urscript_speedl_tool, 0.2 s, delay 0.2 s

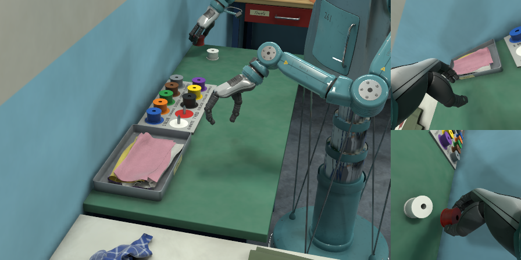R 32 840 2245, -32 91 26, -63 0 -78, 42, tips 15 17 124, 21 74 126, 4 74 125. L 92 770 1426, -12 99 -5, 93 13 33, 50, tips 15 -15 124, 21 -79 125, 4 -79 125. Base. Camera 917, 1 49 87, 100 -2 0

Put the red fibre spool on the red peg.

speedl(in_tool([0.094, 0.119, -0.053, 0.08, 0.03, 0.21]), a=5) # right
rq_move(183) # right
set_thumb([0.000, 0.000, 0.000]) # right
set_index([0.000, 0.000, 0.000]) # right
set_middle([0.000, 0.000, 0.000]) # right
speedl(in_tool([0.000, 0.000, 0.000, 0.00, 0.00, 0.00]), a=5) # left
rq_move(122) # left
set_thumb([0.000, 0.000, 0.000]) # left
set_index([0.000, 0.000, 0.000]) # left
set_middle([0.000, 0.000, 0.000]) # left
set_base([0.000, 0.000, 0.00])
